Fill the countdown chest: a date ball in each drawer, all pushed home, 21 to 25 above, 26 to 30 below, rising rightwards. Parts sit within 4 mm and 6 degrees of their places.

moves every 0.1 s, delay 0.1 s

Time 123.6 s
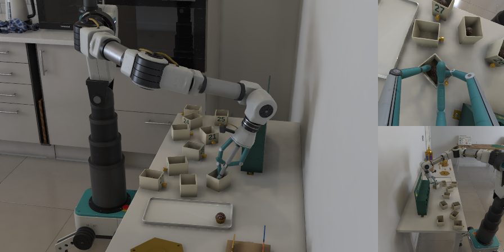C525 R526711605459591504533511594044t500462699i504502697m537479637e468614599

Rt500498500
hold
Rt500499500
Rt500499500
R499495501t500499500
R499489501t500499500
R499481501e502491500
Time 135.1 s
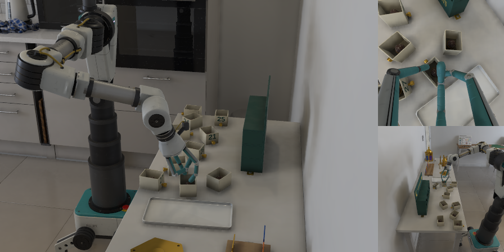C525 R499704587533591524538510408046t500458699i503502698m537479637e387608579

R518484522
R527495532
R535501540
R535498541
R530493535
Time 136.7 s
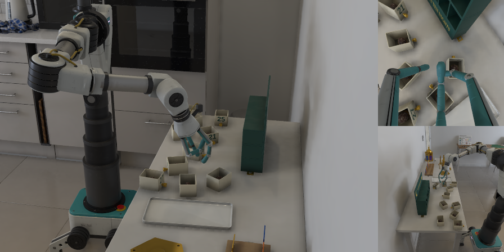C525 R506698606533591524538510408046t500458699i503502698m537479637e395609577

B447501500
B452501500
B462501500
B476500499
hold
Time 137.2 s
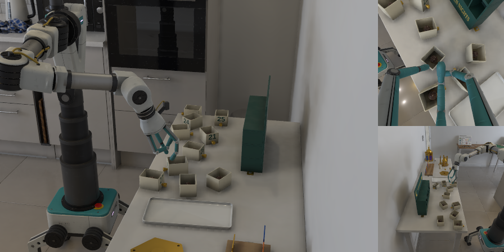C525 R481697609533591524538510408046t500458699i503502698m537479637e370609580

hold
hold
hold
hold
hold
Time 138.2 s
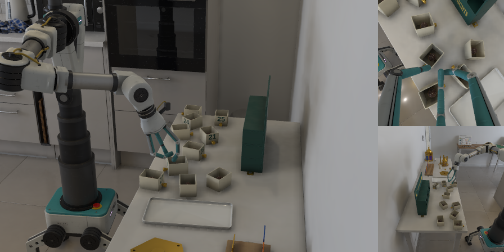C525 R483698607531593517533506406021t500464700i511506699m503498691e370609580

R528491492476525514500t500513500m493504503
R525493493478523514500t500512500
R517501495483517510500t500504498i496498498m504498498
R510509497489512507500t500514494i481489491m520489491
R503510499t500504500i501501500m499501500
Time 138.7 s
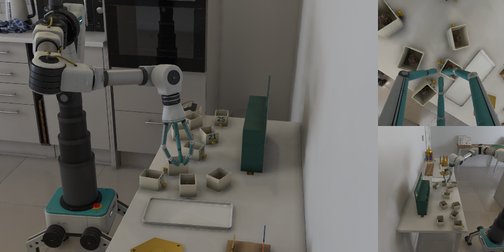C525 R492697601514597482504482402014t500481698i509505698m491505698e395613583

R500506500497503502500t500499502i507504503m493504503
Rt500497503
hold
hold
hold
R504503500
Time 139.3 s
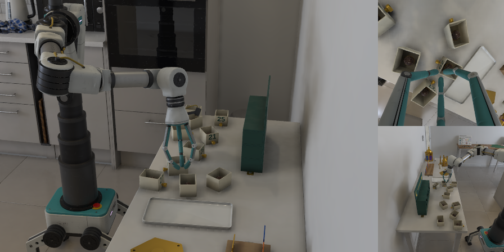C525 R492699601510597478501478402015t500486699i512507699m488507700e400614584

R509507498
R513511497
R514512496501499499500
R510513498
R505513499
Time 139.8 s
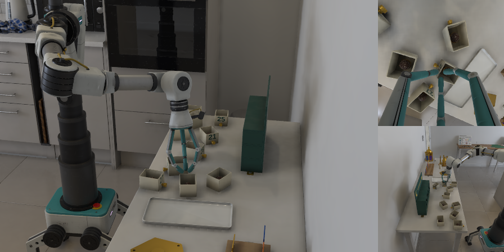C525 R496703600510597478501478402015t500486699i512507699m488507700e403616585

R502513500e506501502
R501512501e503500501
R500508501e503501501
hold
hold
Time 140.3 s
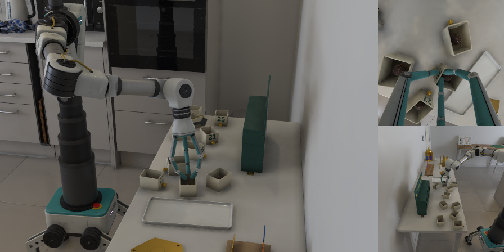C525 R498708599511597479502479402014t500486699i511507699m489507699e405616586

hold
hold
Rt500502501i500499501m501498501
Rt500504500i498497500m503497500
Rt500505500i497497500m503497500
Rt500506500i497497500m504497500
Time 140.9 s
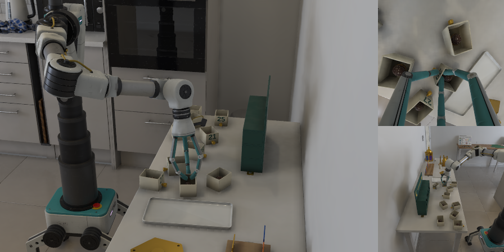C525 R498709599511597479502479402009t500488700i509506699m491506700e405617586

Rt500505500i497498500m504497500
Rt500499500i496498500m504497500
Rt500499499i496497500m504497500
Ri495497500
Rt500518493i481489490m519488489
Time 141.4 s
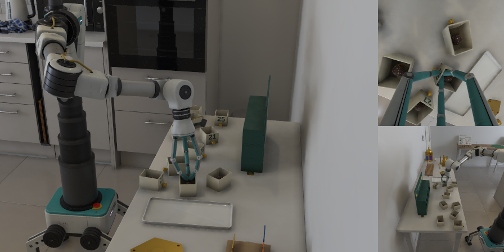C525 R498709599511597479502479402003t500489700i506504700m495503701e405617586

Rt500534485i463479476m538478475
R499497501499500500500t500545475i450471461m551470460
R499491502498500499500t500543476m550470461
R499483504497498499500i452471463
R501471509497493498500t500540478
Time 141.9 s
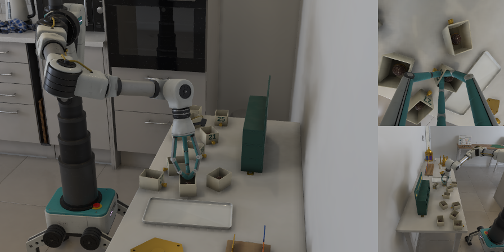C525 R498708599511597478502478403000t500495697i503504699m497504699e404616586

R504462516497487498500
R509460532497477499500
R514464546498469499500
R518473557498461500500
R521482562498456500500e517496506
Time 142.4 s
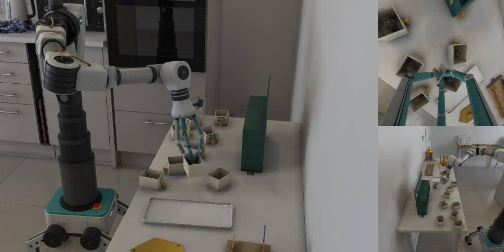C525 R501694610520596479528474408000t500495697i503504699m497504699e404614586

R521493563498454500500e519497507
R522500564499454499500e522499509
R524505564499455499500
R528507564500456500500
R535507560500460501500
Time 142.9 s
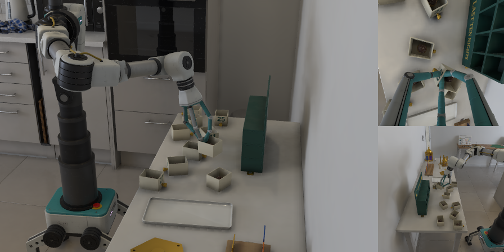C525 R511693637529595493578472444000t500495697i503504699m497504699e414613590

R541505553500466502500
R540503536499476502500e539500525
R535500519499486502500e532498522
R523499507
R511498502500497500500
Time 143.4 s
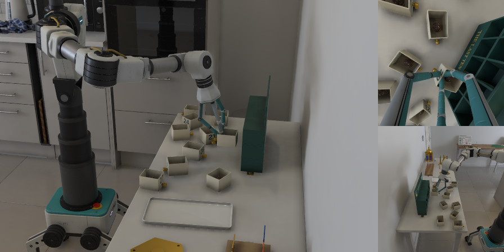C525 R527695655527596504594475479000t500495697i503504699m497504699e430614600

R503498501
hold
hold
hold
R499500500499503497500
R500501500498505494500
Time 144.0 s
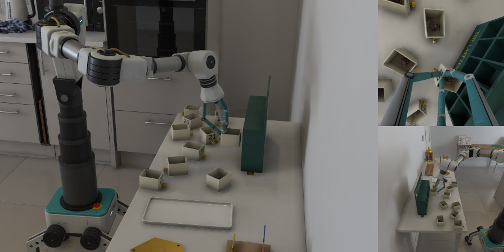C525 R529695655527596504595475480000t500495697i503504699m497504699e433614602

R501503502498507491500
R503504504498508490500
R504504505498506491500
R504503504499504494500
R503503505499502497500
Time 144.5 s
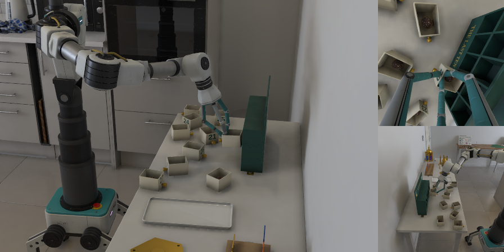C525 R530697655537593499589464473000t500495697i503504699m497504699e431617601

R502505506
R501504505
R502501502500500502500
R506495497502498507500
R510491494503496511500
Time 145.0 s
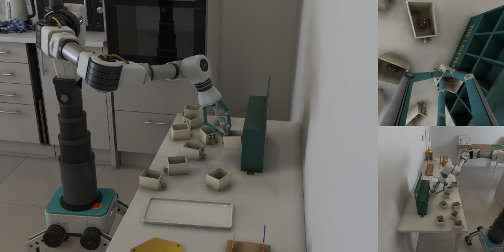C525 R532698656539592498588462471000t500495697i503504699m497504699e432618602

R515490491503492511500
R516491490502489507500
R512494492
Re504496503
R501498499500498500500
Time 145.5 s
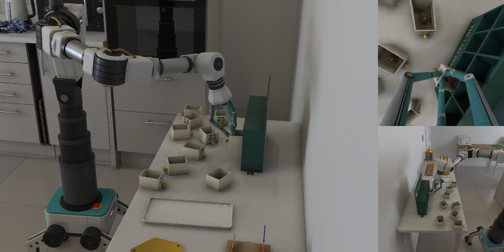C525 R537696653527596504594474480000t500495697i503504699m497504699e437615605

hold
hold
hold
R510498499500500501500
R520497497
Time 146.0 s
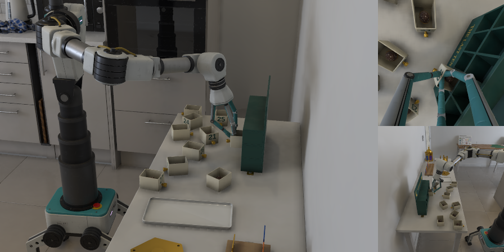C525 R537696652527596505595474482000t500495697i503504699m497504699e437614605

R520497498
hold
hold
hold
hold
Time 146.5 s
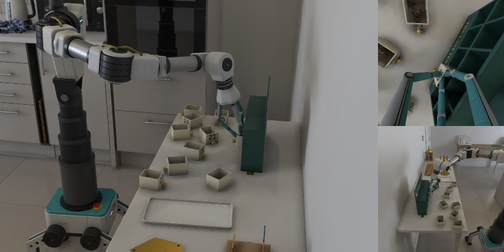C525 R543695652526596505595475481000t500495697i503504699m497504699e441614609

hold
hold
Rt500487499i504500500m495501500
Rt500490497
Rt500492496
Rt500488500i502502501
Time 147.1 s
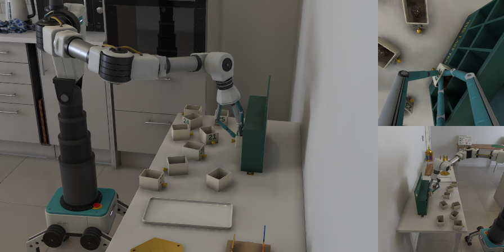C525 R543695652526596505595475481006t500486695i506503699m494503699e441614609

Rt500493503i503502501m498501501
Rt500498504i504502502
Ri504502502m497501502
Ri505502503m496501502
Rt500501500m495501502
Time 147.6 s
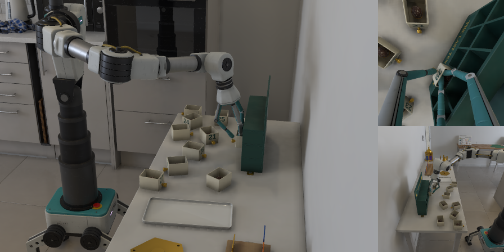C525 R543695652526596505595475481012t500480698i507505700m493504700e441614609

Ri505501501
Ri505500500m494501501
hold
hold
hold
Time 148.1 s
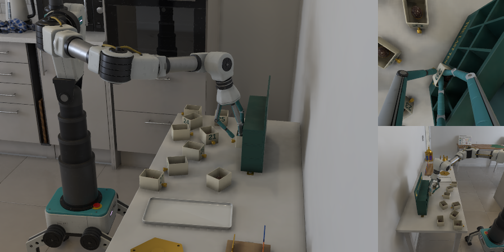C525 R543695652526596505595475481012t500481698i508505700m493505700e441614609

R500493501
R500487501
R500481501498500500500
R497481501495500500500i496499499m504499498
R491485502493500497500t500499501
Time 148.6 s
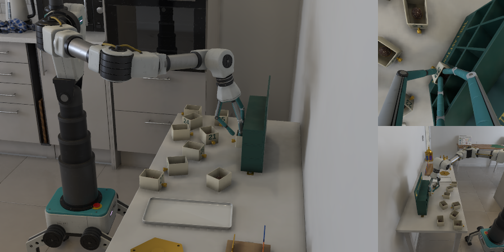C525 R543692651526596504595475482018t500481698i512505701m488505701e441613609

R485492503492501492500t500498501i496499499m504499499
R481500504492501488500t500498501i499500500
R480506505493501485500t500499501e478507481
R485511504494500483500t500499501
R490515503495500482500
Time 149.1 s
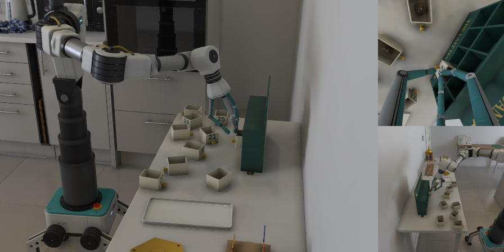C525 R538690651539592493590460484013t500478699i507504700m492504700e436613604

R496516502496500482500
R502515502497500483500
R510510500498500488500
R517506499499499493500
R521501498
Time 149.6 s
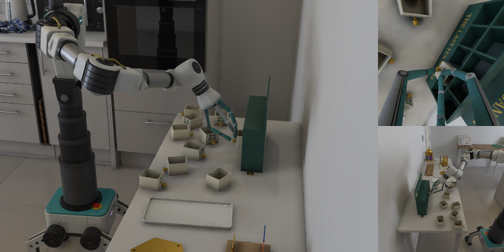C525 R540696651559580489579440486013t500478700i507504700m492504700e430620600

R521500498
R514499498
R506499499
R497498501
R492498502i501504501m500504501
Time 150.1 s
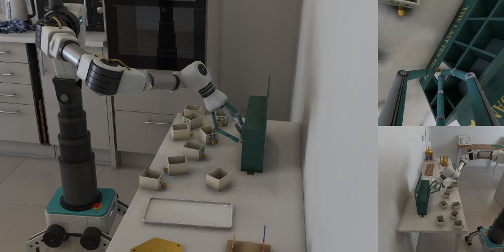C525 R546696650560579489578439487012t500478700i507502699m493502699e432621602

R492498502i501505501m499505501
Ri501501500m499501500
Rm500499500
Ri500498500m500498500
hold
Ri499499500
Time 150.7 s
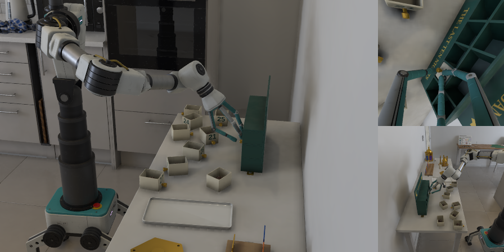C525 R544696650560579489578439487014t500478700i508505700m492505700e431621602

R495498502501497501500t500505500i504502500m496502500e496495496
R488498502502491503500e490491491
R482497501502481508500t500505500
R479496499503469513500t500504500
R479495499502460516500
R482495499501454517500
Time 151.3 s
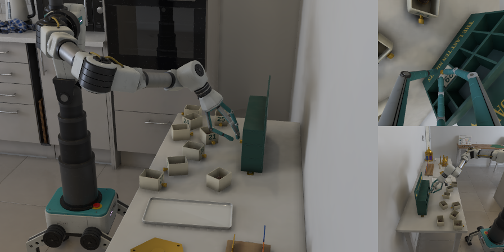C525 R539696651554584501584446501016t500484700i512507700m488507700e427617598

R483494501499450516500
R485492502498448515500
R485492504497446513500
R486491504496445510500e530493522
R485493505495444508500e530495524
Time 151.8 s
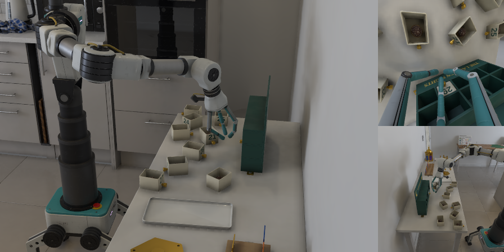C525 R531695652523594527573465559015t500486700i512507700m488507700e430609599

R486492504495444506500e529498525
R485493504495444504500e528499525
R485493504495445503500e524500523
R485493504496445501500e522500521
R484493504497445501500e517500518
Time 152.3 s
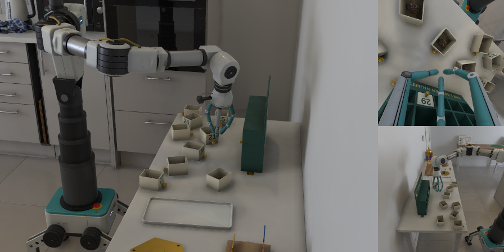C525 R523693653493596526510475596015t500486700i512507700m488507700e440608609

R483494504498445500500e513499514
R482497504498445500500e509499511
R482502504499446500500e509501510
R485509504499448500500
R488516503500455500500
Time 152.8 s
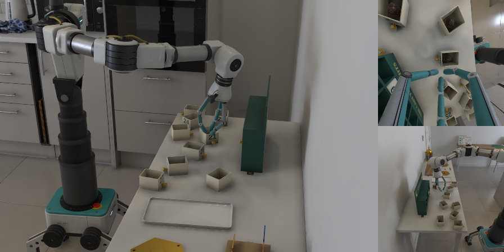C525 R516692653478597510439478576015t500486700i512507700m488507700e446607614

R493520503500466500500
R496518502500479500500
R497512502
hold
hold
